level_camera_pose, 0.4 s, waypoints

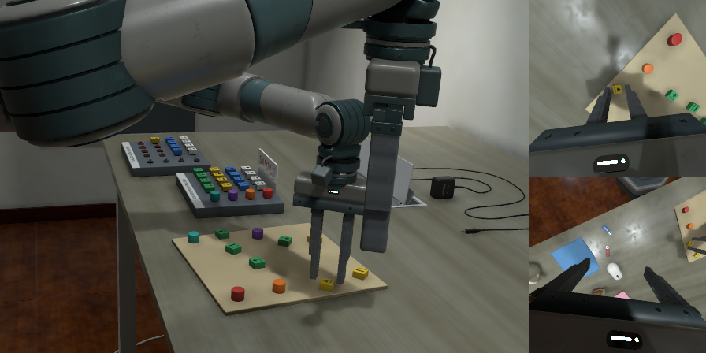R 133 252 670, 0 100 0, 21 0 98, 128. L 132 498 1034, 0 100 0, -97 0 26, 34. Base. Camera 534, 2 31 95, 100 -5 0
R533563417500600500521500598128 L533624508500600500403500526034 B500500500

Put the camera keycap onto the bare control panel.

R533563418 L533628509
